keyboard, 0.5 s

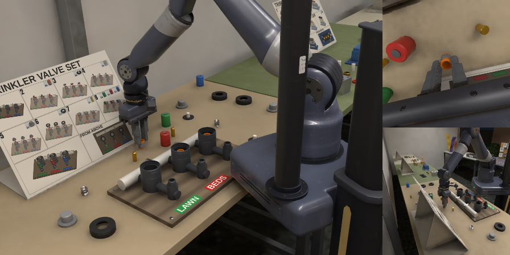R -181 611 1174, 0 100 0, -63 0 -78, 19. Base. Camera 646, -2 44 90, 100 5 0

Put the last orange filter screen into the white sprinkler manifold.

> d10 r50 s52 x3
